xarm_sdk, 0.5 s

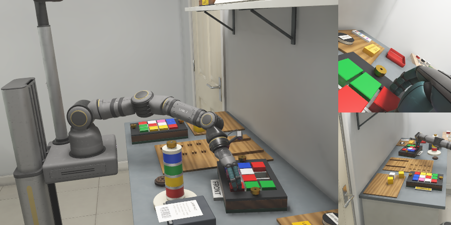R 535 -468 971, 19 -24 -95, -18 -96 21, 41, tips 13 11 104, 18 64 105, 4 64 105. Base. Camera 211 -1386 1493, 14 95 -28, 98 -16 -7
arm.set_servo_cartesian([535.1, -468.2, 971.4, 167.6, -13.2, -7.9])
arm.set_gripper_position(434)
arm.move_thumb(13.3, 10.6, 104.3)
arm.move_index(18.0, 64.5, 105.3)
arm.move_middle(3.5, 64.1, 105.3)
base.move(0.0, 0.0, 0.0)

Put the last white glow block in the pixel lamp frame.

arm.set_servo_cartesian([548.8, -382.8, 1010.7, 169.4, -10.0, 4.3])
arm.set_gripper_position(662)
arm.move_thumb(13.3, 1.1, 104.4)
arm.move_index(18.0, 76.5, 105.3)
arm.move_middle(3.5, 77.0, 105.3)
base.move(0.1, -0.1, 0.0)
